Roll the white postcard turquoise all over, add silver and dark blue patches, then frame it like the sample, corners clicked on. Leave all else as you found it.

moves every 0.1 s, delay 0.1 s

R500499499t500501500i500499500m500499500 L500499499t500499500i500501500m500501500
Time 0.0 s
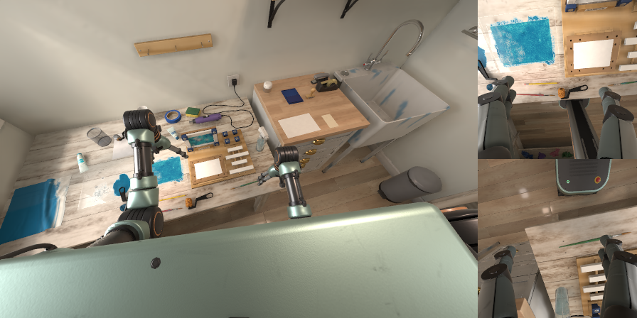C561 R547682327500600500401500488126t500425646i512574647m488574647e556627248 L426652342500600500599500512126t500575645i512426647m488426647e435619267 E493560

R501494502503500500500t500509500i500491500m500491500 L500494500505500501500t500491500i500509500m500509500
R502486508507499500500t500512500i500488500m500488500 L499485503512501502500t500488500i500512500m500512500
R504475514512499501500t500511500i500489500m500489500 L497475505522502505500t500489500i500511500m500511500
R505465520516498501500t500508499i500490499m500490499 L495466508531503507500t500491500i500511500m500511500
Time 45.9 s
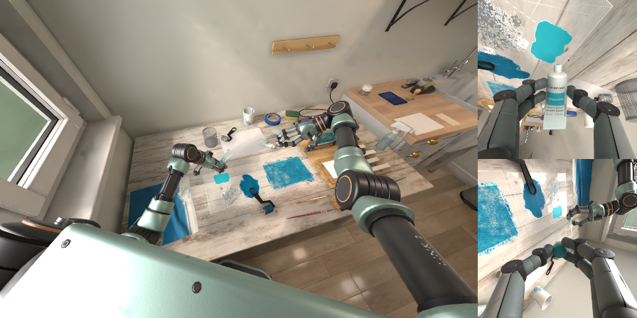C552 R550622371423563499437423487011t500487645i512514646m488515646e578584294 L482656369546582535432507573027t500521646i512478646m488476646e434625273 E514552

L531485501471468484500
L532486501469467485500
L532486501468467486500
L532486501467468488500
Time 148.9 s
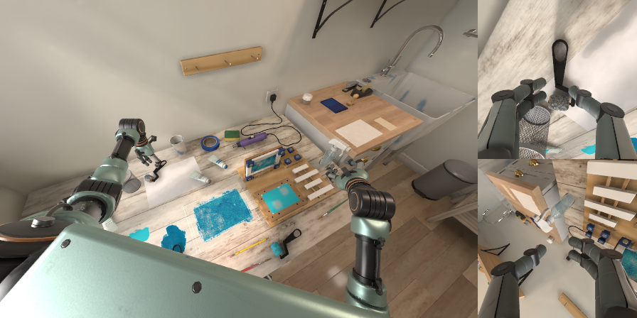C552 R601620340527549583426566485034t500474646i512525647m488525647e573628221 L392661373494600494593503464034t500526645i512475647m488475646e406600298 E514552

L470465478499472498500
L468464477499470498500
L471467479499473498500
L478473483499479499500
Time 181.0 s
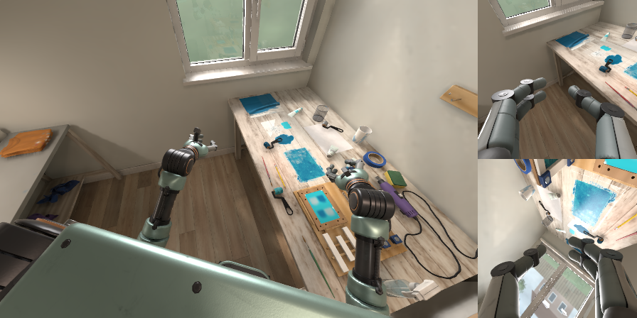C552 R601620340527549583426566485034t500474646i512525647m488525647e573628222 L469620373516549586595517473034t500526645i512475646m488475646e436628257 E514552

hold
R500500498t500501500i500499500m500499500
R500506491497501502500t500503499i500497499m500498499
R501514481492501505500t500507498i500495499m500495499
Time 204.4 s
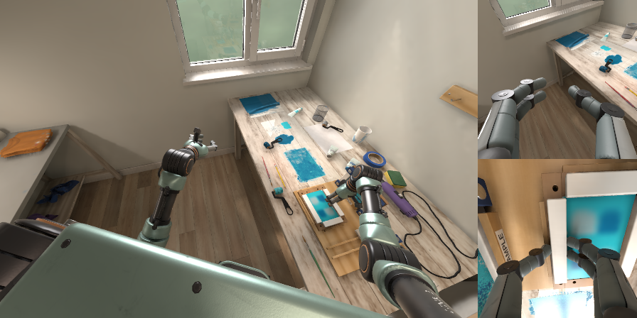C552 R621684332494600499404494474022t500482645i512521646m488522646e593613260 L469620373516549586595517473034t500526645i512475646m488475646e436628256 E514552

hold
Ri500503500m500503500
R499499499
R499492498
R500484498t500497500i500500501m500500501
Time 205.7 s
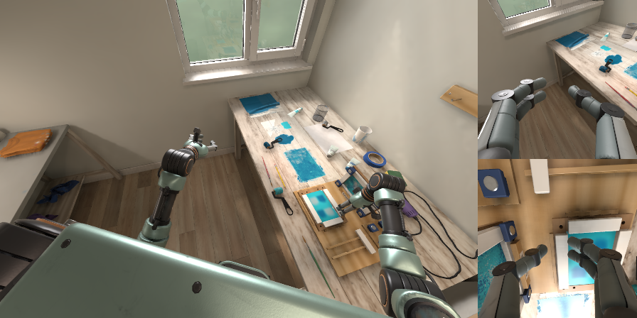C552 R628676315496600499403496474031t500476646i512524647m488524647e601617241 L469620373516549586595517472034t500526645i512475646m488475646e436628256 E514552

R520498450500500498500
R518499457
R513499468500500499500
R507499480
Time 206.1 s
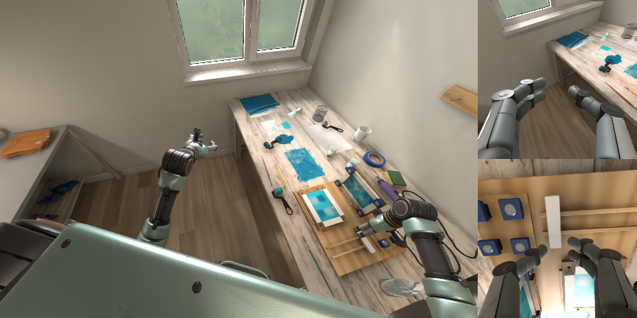C552 R637676293499600500403499474031t500476646i512524647m488524647e613611218 L469620373516549586595517472034t500526645i512475646m488475646e436628257 E514552

R503499489
hold
hold
hold
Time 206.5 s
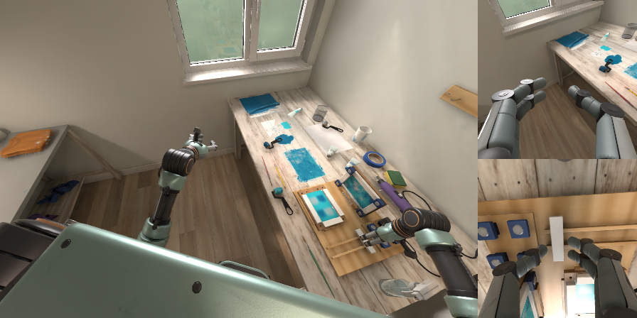C552 R639676288500600500403500474031t500476646i512524647m488524647e616607212 L469620373516549586595517473034t500526645i512475646m488475646e436628257 E514552

R500509500
R500519500500499499500
R499520500
R499514500
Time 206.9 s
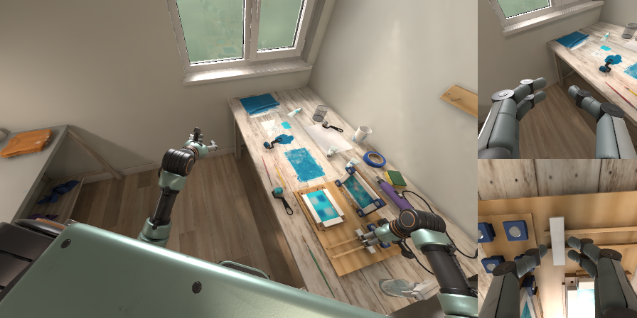C552 R640680288500600500404500474031t500476646i512524647m488524647e614609214 L469620373516549586595517473034t500526645i512475646m488475646e436628257 E514552

R499508499
hold
hold
hold
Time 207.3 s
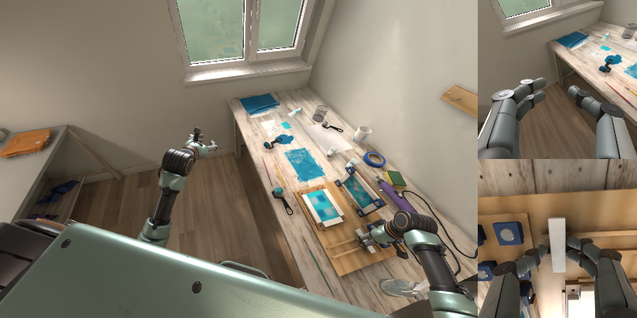C552 R640684288500600500404500473030t500476646i512523646m488523646e612611215 L469620373516549586595517473034t500526645i512475646m488475646e436628257 E514552

Rt500505500i500497500m500497500
Ri500496500m500496500
Rt500505500
Rt500504500i500496500m500496500
Ri500496500m500496500
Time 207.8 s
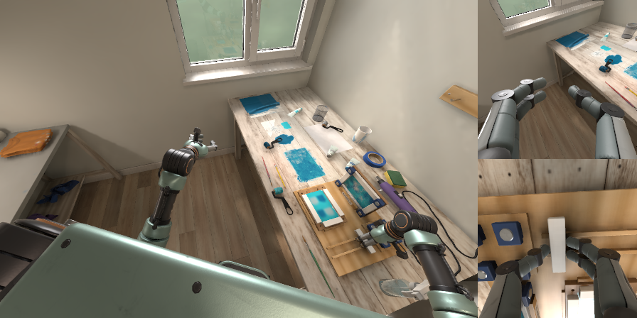C552 R640684288500600500404500473023t500480646i512521646m488521646e612611215 L469620374516549586595517473034t500526645i512475646m488475646e436628257 E514552

Rt500500499i500496500
Rt500507498i500496499m500496499
Rt500518492i500488496m500488496
Rt500528486i500480492m500480492
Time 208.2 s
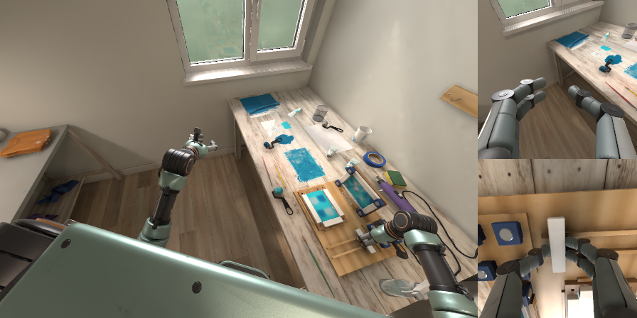C552 R640684288500600500404500473020t500482645i512519646m488519646e612611215 L469620374516549586595517473034t500526645i512475646m488475646e436628257 E514552

Rt500527485i500479491m500479491
R500499499t500526487i500478491
R500491499t500525487
R500483499501501500500m500478491
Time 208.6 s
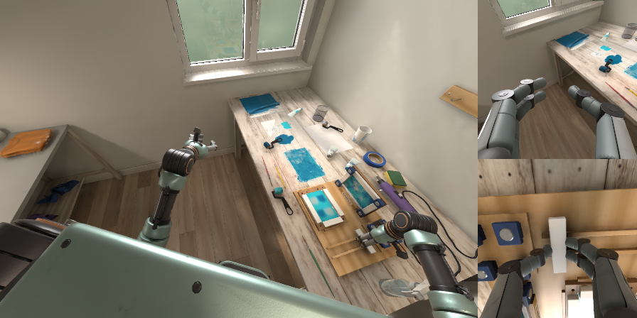C552 R639684288500600500404500473018t500484644i512519646m488519646e612611215 L469620373516549586595517473034t500526645i512475646m488475646e436628257 E514552

R497480502501504500500
R493481508500507500500
R487489518500513500500
R482496527501520501500
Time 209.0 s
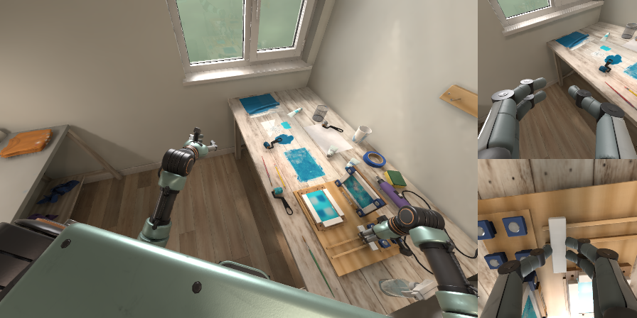C552 R638676291500600500402500481018t500484644i512519646m488519646e614609215 L469620374516549586595517473034t500526645i512475646m488475646e436628257 E514552

R476499536501527501500
R471499542501532500500
R468498546501535500500
R468498546501536501500
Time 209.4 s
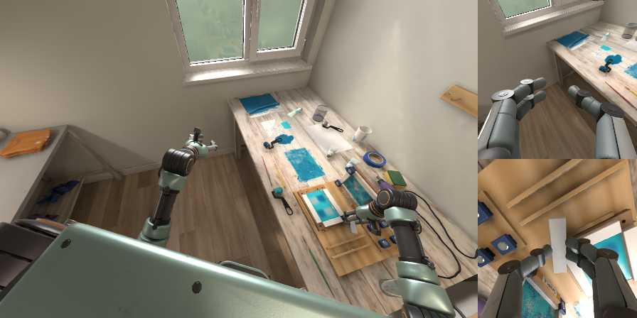C552 R627676308500600502403499524018t500484644i512519646m488519646e604617228 L469620373516549586595517473034t500526645i512475646m488475646e436628256 E514552

R468498546501536501500
R468499546501536501500
R469499546501536502500
R469498546501536502500
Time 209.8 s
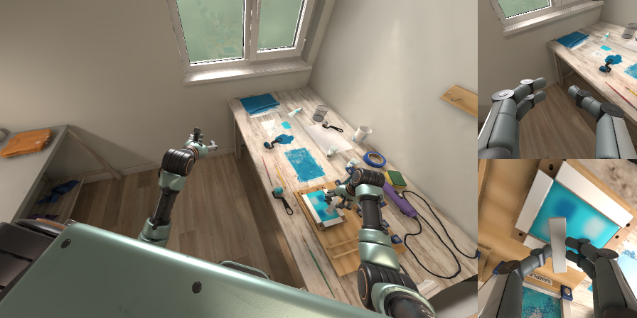C552 R612676331499600504435496576018t500484644i512519646m488519646e587619253 L469620373516549586595517473034t500526645i512475646m488475646e436628256 E514552

R474498538501530501500
R477498533501526501500
R484499522501519501500
R489499515501513501500
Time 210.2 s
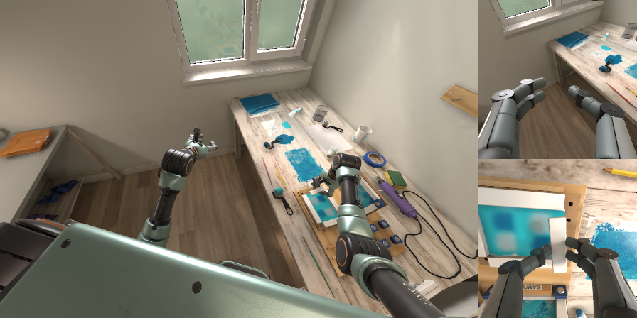C552 R603676345499600504466495594018t500484644i512519646m488519646e581615264 L469620373516549586595517473034t500526645i512475646m488475646e436628256 E514552

R495499506
R499498502501502500500
R500499499
hold
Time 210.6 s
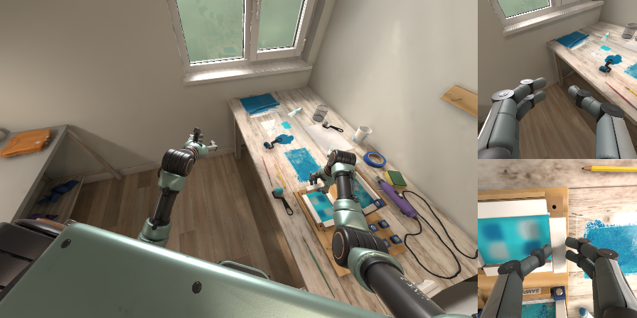C552 R601676348499600505474494596018t500484644i512519646m488519646e579613268 L469620373516549586595517473034t500526645i512475646m488475646e436628256 E514552

hold
Rt500524488i500477490
R499502498
R499507498
R499510498
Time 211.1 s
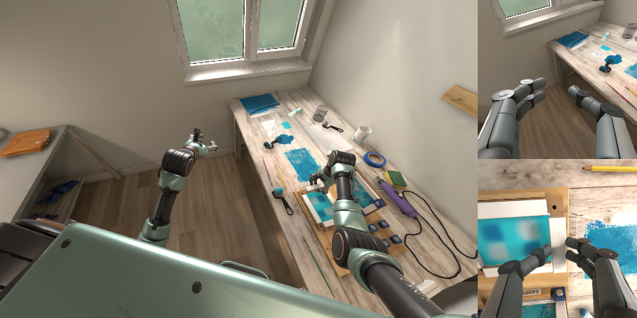C552 R601677347499600506474494596018t500484644i512519646m488519646e579613268 L469620373516549586595517473034t500526645i512475646m488475646e436628256 E514552

R500509498
R500508498
R500506498
R500504498
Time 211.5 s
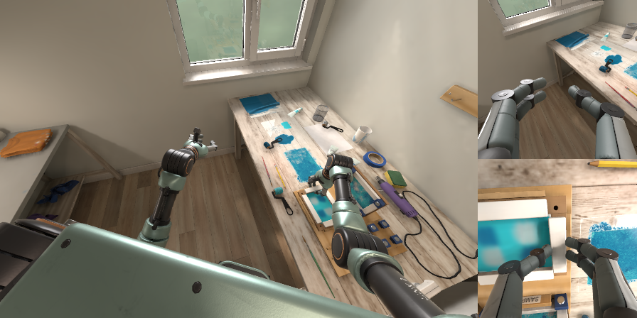C552 R601681347498600505474494596018t500484644i512519646m488519646e579613268 L469620373516549586595517473034t500526645i512475646m488475646e436628256 E514552

R500503499
R500504499
R499505499
R499503499
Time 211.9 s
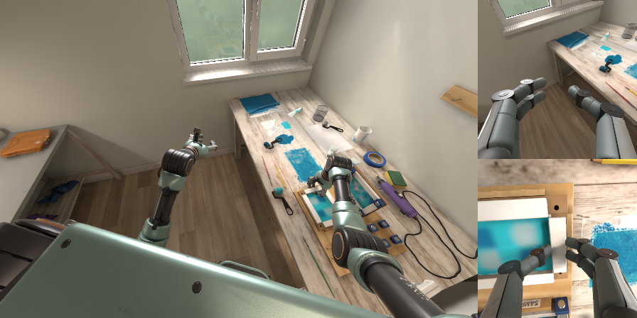C552 R601683347498600505474494596018t500484644i512519646m488519646e579613268 L469620373516549586595517473034t500526645i512475646m488475646e436628256 E514552

Rt500526486i500479491
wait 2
Rt500523489i500481493m500481493
Rt500511495i500490497m500490497
Rt500496500i500501500m500501500
Rt500491501i500504500m500504500
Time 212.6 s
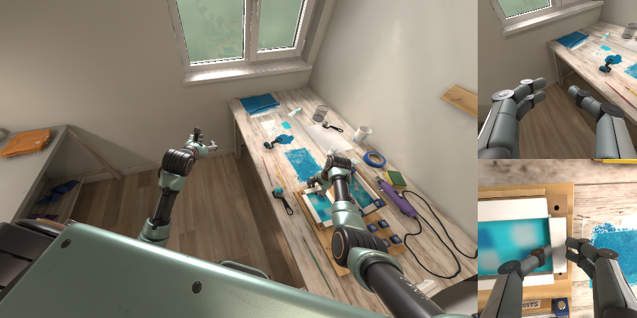C552 R601684347499600505474494596018t500484644i512519646m488519646e579613269 L469620373516549586595517473034t500526645i512475646m488475646e436628256 E514552

Rt500491501i500504500m500504500
Rt500491502i500504500m500504500
R500501498t500491502i500502500m500502500
Rt500491502
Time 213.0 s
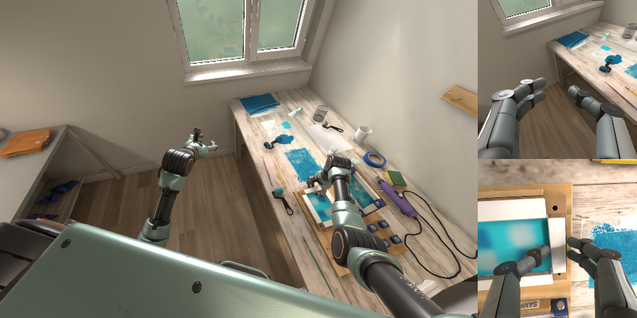C552 R601684347499600506474494596026t500480644i512523646m488523646e579613268 L469620373516549586595517473034t500526645i512475646m488475646e436628256 E514552

R500497497t500490502m500499500
R500489496i500499500
R501483497500499500500
R502481496500498500500t500503500
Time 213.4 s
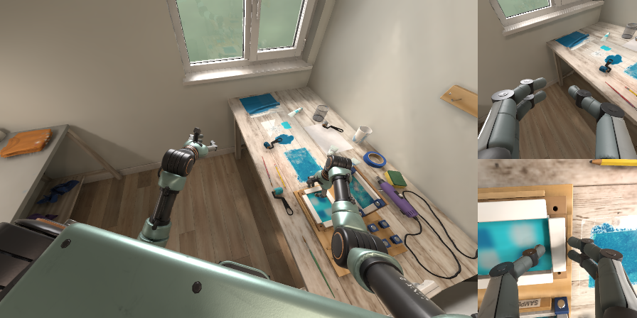C552 R601682347499600505474494596036t500471646i512524646m488524646e579613268 L469620373516549586595517473034t500526645i512475646m488475646e436628256 E514552

R506485490500494499500t500505499
R511492481500488499500
R518497469500481499500
R526497457499474499500t500502500
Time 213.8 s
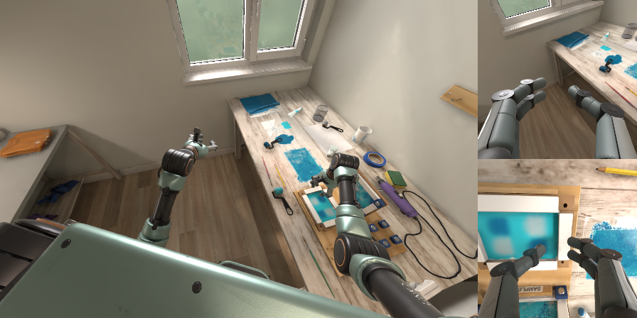C552 R604676341499600505461495592032t500474645i512523646m488523646e582617259 L469620373516549586595517473034t500526645i512475646m488475646e436628256 E514552

R531497449499469499500
R532497448499467499500
R532497447499466498500
R532496446499465498500
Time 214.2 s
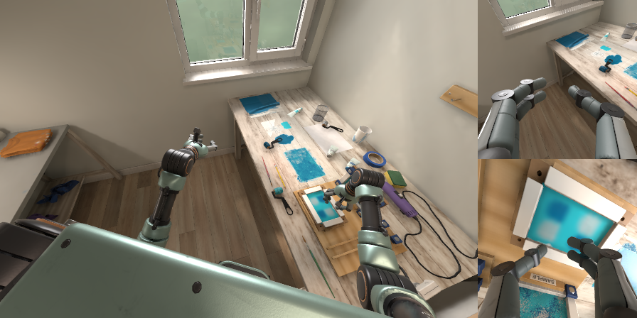C552 R616675322499600504428497569030t500476645i512523646m488523646e591620244 L469620373516549586595517472034t500526645i512475646m488475646e436628256 E514552

R531496449499467499500
R530497453499469499500
R531497465499473499500
R536497481499475500500
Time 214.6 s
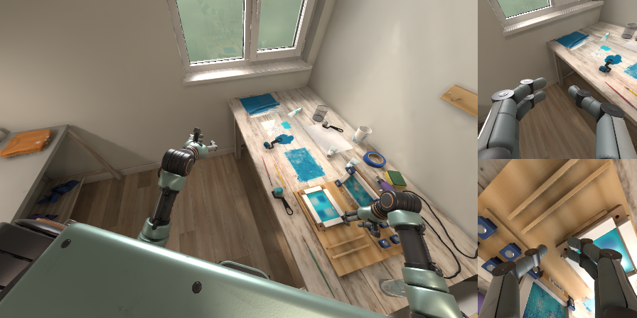C552 R631674299500600502402499521030t500476645i512523646m488523646e611613220 L469620373516549586595517472034t500526645i512475646m488475646e436628257 E514552

R539498497499475500500
R539499510499476499500
R533499513499479499500
R523499510499485499500
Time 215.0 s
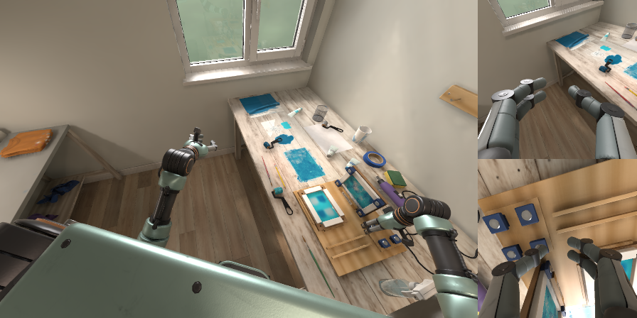C552 R646673298499600501401500488030t500476645i512523646m488523646e615609224 L469620374516549586595517473034t500526645i512475646m488475646e436628257 E514552

R514499505500491499500
R505498501500496499500
hold
hold
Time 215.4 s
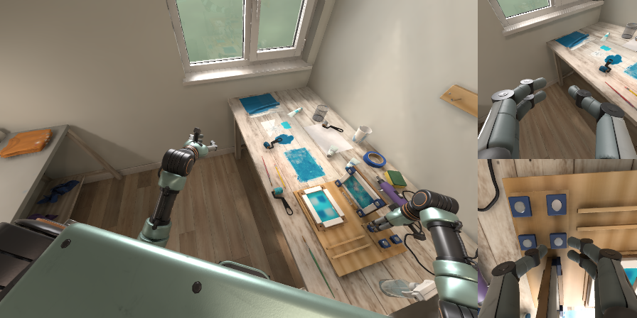C552 R653674300500600500404500473030t500476645i512523646m488523646e616608230 L469620373516549586595517473034t500526645i512475646m488475646e436628256 E514552

hold
R499499500
R499500500t500495500i500505500m500505500
R498504500500501500500
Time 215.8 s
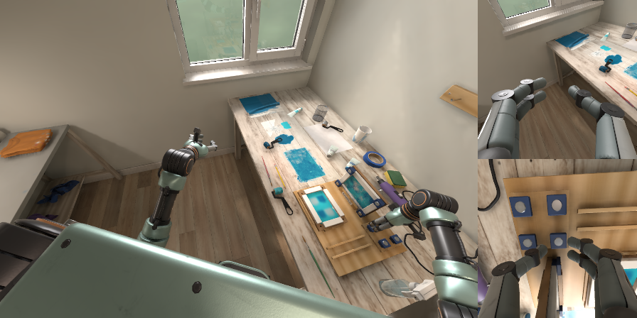C552 R653673301500600500404500473030t500476645i512523646m488523646e616608230 L469620373516549586595517473034t500526645i512475646m488475646e436628256 E514552

R498510500500502500500
R499513501500503500500
R499514501
R498513499
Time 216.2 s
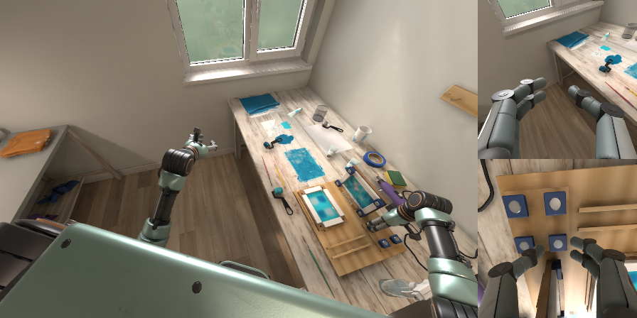C552 R653678301500600500403500476040t500471645i512528646m488528646e614609232 L469620373516549586595517473034t500526645i512475646m488475646e436628256 E514552

R499511499
R499505499
hold
hold
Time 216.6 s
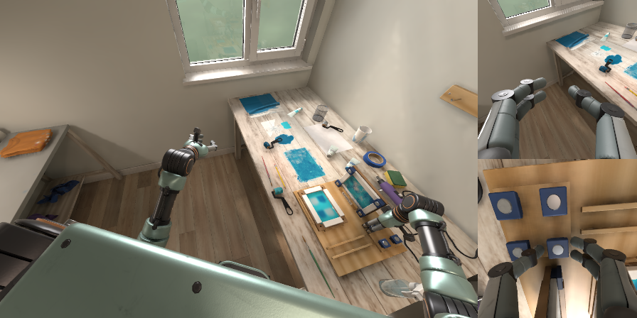C552 R653682301500600500403500476040t500471645i512528646m488528646e613610234 L469620373516549586595517473034t500526645i512475646m488475646e436628256 E514552

hold
Rt500504500i500496500m500496500
Rt500505500
Ri500495500m500495500
Rt500505500i500495500m500496500
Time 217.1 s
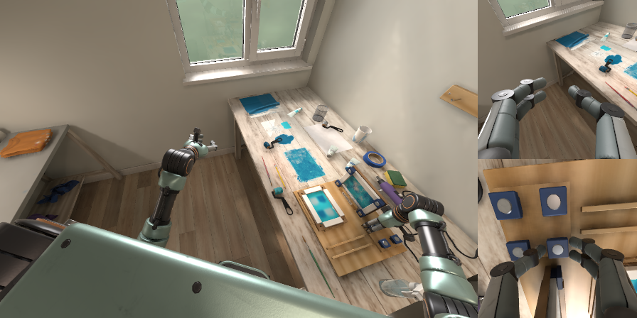C552 R653682301500600500403500476034t500474645i512525646m488525646e613610234 L469620373516549586595517473034t500526645i512475646m488475646e436628256 E514552

Rt500504500i500496500m500496500
Rt500505499i500497499m500497499
Rt500516494i500488496m500488496
Rt500527487i500480492m500480492
R499497499t500528487i500479492m500478492
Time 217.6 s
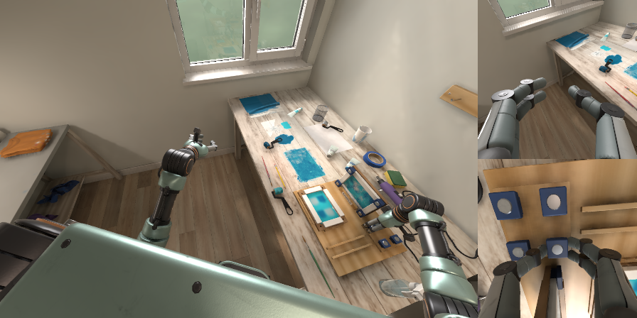C552 R653682301500600500403500476027t500478645i512522646m488522646e613610234 L469620373516549586595517473034t500526645i512475646m488475646e436628256 E514552

R500489499501500500500i500477492m500477492
R499480498t500528487i500476491m500476491
R495477496
R489479494i500477491m500477491
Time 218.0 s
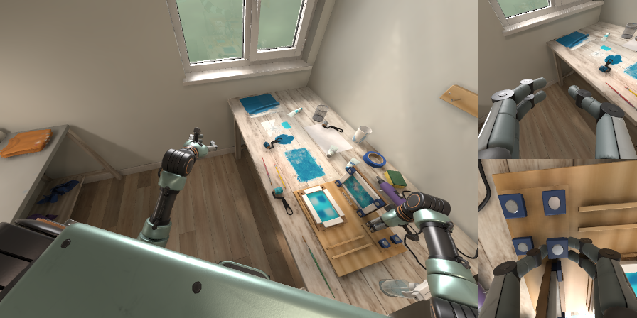C552 R652676301500600501403500476026t500479644i512522646m488522646e615609230 L469620373516549586595517473034t500526645i512475646m488475646e436628256 E514552

R479486489
R470494486t500527488i500478492m500478492
R463498488500499501500
R462498495
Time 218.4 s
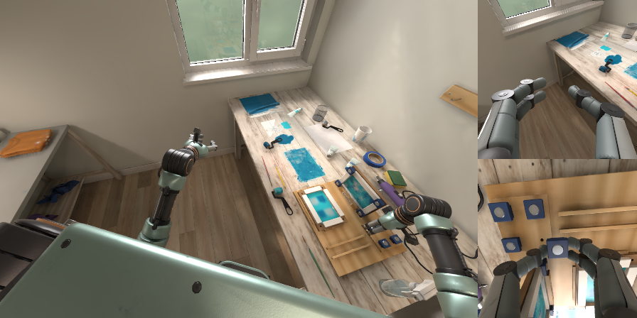C552 R642673296500600500403500476026t500479644i512522646m488522646e615609223 L469620373516549586595517473034t500526645i512475646m488475646e436628256 E514552

R468499512
R475499529
R480499544499500501500
R481499552499499501500t500526488
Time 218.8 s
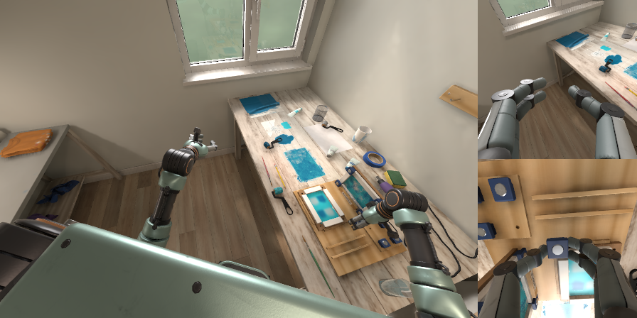C552 R630672305499600500403499475026t500479644i512522646m488522646e608615226 L469620374516549586595517473034t500526645i512475646m488475646e436628257 E514552

R482498556500499501500
R481498558500499501500
R481498557
R481498556
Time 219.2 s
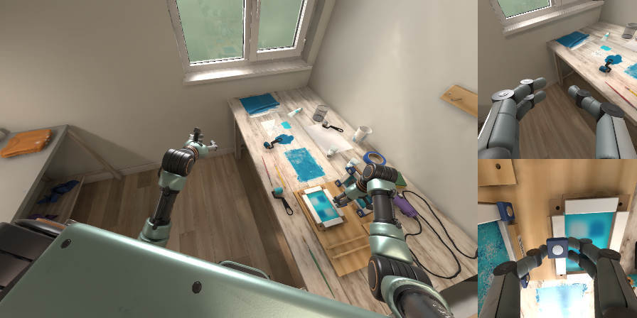C552 R621672332497600499403497474026t500479644i512522646m488522646e594614259 L469620373516549586595517473034t500526645i512475646m488475646e436628256 E514552

R484498549501499500500
R486498542
R490499529
R493499517500500500500
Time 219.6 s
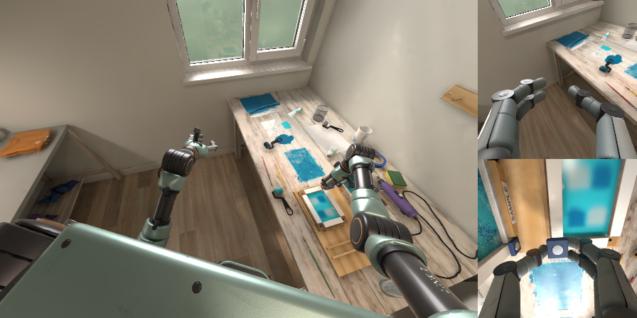C552 R616672350497600500404497473026t500479644i512522646m488522646e589604274 L469620373516549586595517473034t500526645i512475646m488475646e436628256 E514552

R496499507
R499498501
hold
hold
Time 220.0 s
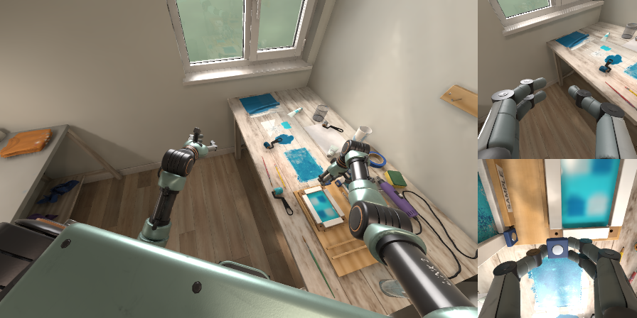C552 R615672353497600499404497473026t500479644i512522646m488522646e588599280 L469620373516549586595517473034t500526645i512475646m488475646e436628256 E514552

hold
hold
R501507497
R502515496500501500500
R501516496
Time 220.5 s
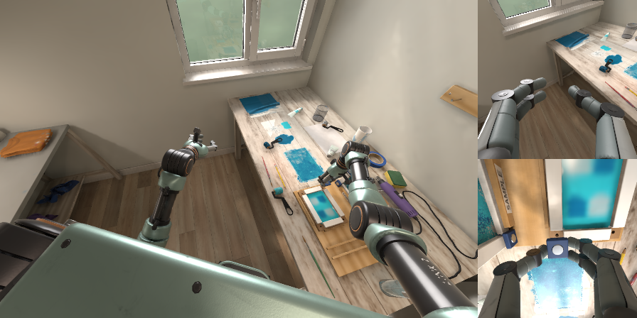C552 R615676352497600499404496474026t500479644i512522646m488522646e589598281 L469620373516549586595517473034t500526645i512475646m488475646e436628256 E514552

R500511498
R499507498
R499504498
R499504498
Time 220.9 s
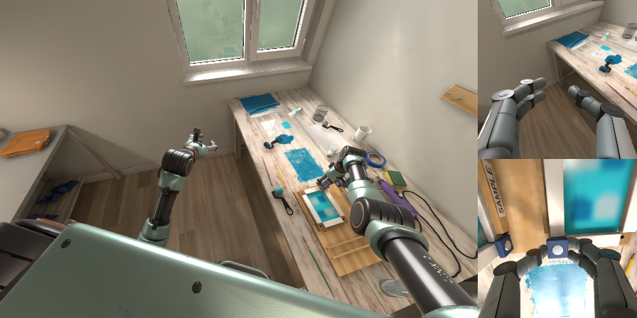C552 R615680352497600499404497474026t500479644i512522646m488522646e589597282 L469620373516549586595517473034t500526645i512475646m488475646e436628256 E514552

R499503498
hold
hold
hold
Rt500513496i500489497m500489497
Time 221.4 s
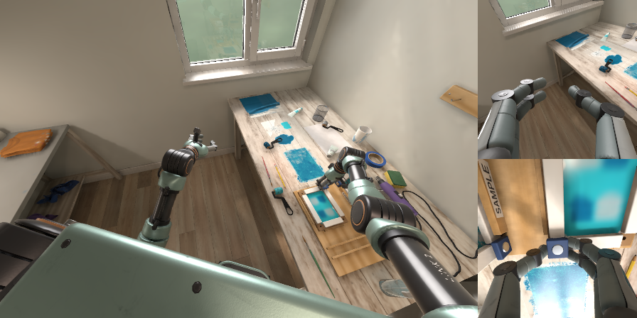C552 R615681352497600499404496474026t500479644i512522646m488522646e589596283 L469620373516549586595517473034t500526645i512475646m488475646e436628256 E514552

Rt500499500i500499500m500499500
Rt500499500i500501500m500501500
Rt500498499i500503500m500503500
R500501498t500498499i500504500m500504500
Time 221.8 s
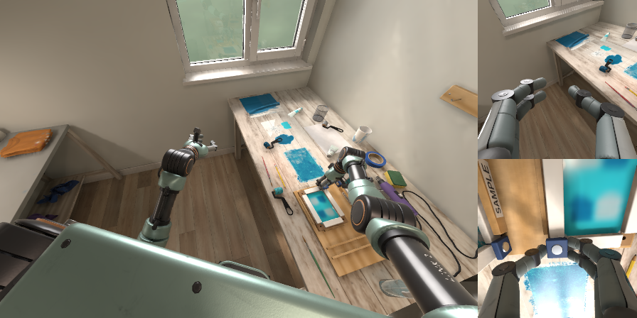C552 R615681352496600499404496474030t500476645i512523646m488523646e589596283 L469620373516549586595517473034t500526645i512475646m488475646e436628256 E514552

Ri500504500m500504500
Rt500498500i500504500m500504500
hold
R498497497i500503501m500504501
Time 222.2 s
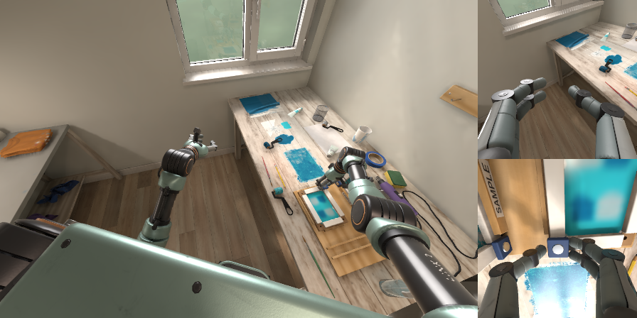C552 R615681352497600499404497474034t500474644i512525645m488525645e589595283 L469620373516549586595517473034t500526645i512475646m488475646e436628256 E514552

R497491497i500503501
R494487497t500499501i500501501m500501501
R487488494t500498501
R484492493
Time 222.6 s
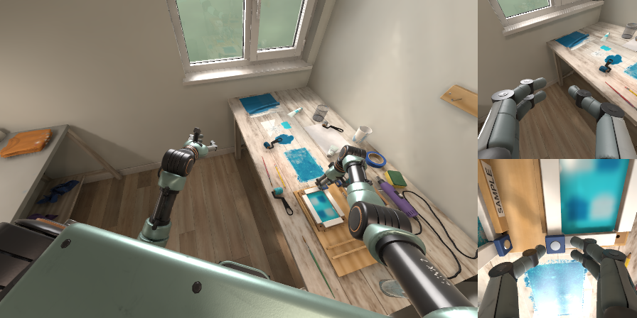C552 R613678351497600499404497474038t500473645i512528646m488528647e588599280 L469620373516549586595517473034t500526645i512475646m488475646e436628256 E514552

R486497494
R490502496t500499500
R495507498
R499509498
